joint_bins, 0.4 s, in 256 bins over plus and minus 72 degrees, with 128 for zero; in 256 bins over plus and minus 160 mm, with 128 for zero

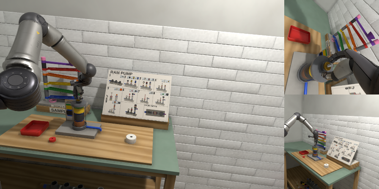R joints 131 2 -46 106 -87 57 59, 470 -355 215, 0 0 -100, 95 32 0, 38, tips 13 14 104, 20 65 105, 6 65 105, -8 34 55. Torso joints 800. Base. Camera -521 -266 611, 85 -40 -34, -40 -91 9

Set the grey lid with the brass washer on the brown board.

126 129 129 128 130 127 126 122 128 128 128 128 128 128 128 128 128 128 128 128 128 128 128 128
